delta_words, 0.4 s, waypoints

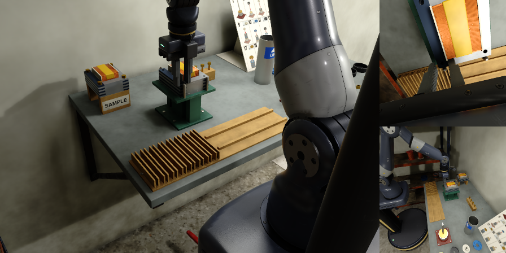R -15 422 815, 0 100 0, 82 0 57, 23. Base. Camera 566, 1 58 82, 100 -1 0

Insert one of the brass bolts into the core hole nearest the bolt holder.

R right 4 up 26 away 3 open 40 B500500500
